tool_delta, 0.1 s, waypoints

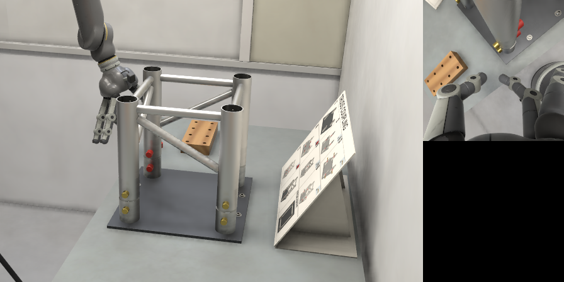R -191 648 1560, 43 89 -13, -74 27 -61, 24, tips 0 -26 175, 30 124 158, 0 22 177, -30 124 157. Base. Camera 775, 2 41 91, 100 -4 0

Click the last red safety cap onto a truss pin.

R494494500498494508507t500498501i500501499m500505501r500501500 B500500499
